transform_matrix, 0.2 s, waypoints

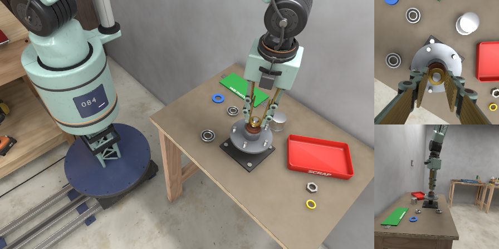R 675 313 175, 0 0 -100, 89 46 0, 34. Base. Camera 947 -194 805, -48 40 -78, 65 76 0
matrix: -0.464 0.886 0.001 0.675 0.886 0.464 0.004 0.313 0.003 0.002 -1.000 0.175; gripper: 0.034
base: 0.000 0.000 0.000

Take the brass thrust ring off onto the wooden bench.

matrix: -0.464 0.886 -0.001 0.675 0.886 0.464 0.003 0.312 0.003 0.000 -1.000 0.203; gripper: 0.000
